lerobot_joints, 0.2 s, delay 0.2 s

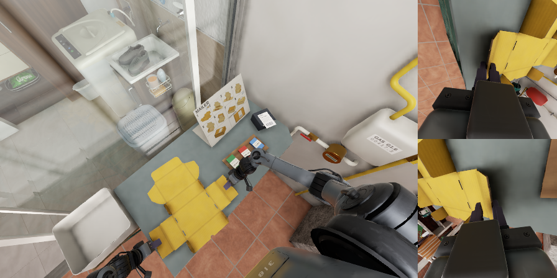R joints -5 32 -20 73 -58 -20 69, 289 -236 934, 0 49 -87, 0 -87 -49, 25. L joints 28 49 -88 80 -27 2 104, 288 224 934, -1 -50 -87, 0 -87 50, 10. Torso joints 781. Base. Camera 210 -38 1894, 36 -27 -89, -61 -79 0
{"right_j1.pos": -4.6, "right_j2.pos": 31.9, "right_j3.pos": -20.5, "right_j4.pos": 73.3, "right_j5.pos": -58.2, "right_j6.pos": -20.5, "right_j7.pos": 69.4, "right_grip.pos": 26, "left_j1.pos": 28.2, "left_j2.pos": 49.1, "left_j3.pos": -87.9, "left_j4.pos": 79.8, "left_j5.pos": -26.6, "left_j6.pos": 2.1, "left_j7.pos": 103.8, "left_grip.pos": 10, "t1.pos": 781.3, "forward.pos": 0.0, "left.pos": 0.0, "turn_left.pos": 0.0}

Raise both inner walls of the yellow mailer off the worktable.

{"right_j1.pos": -5.9, "right_j2.pos": 30.7, "right_j3.pos": -25.1, "right_j4.pos": 84.3, "right_j5.pos": -52.7, "right_j6.pos": -40.4, "right_j7.pos": 76.6, "right_grip.pos": 10, "left_j1.pos": 30.8, "left_j2.pos": 46.0, "left_j3.pos": -88.4, "left_j4.pos": 87.4, "left_j5.pos": -33.6, "left_j6.pos": -20.3, "left_j7.pos": 111.4, "left_grip.pos": 10, "t1.pos": 781.1, "forward.pos": 0.0, "left.pos": 0.0, "turn_left.pos": 0.0}
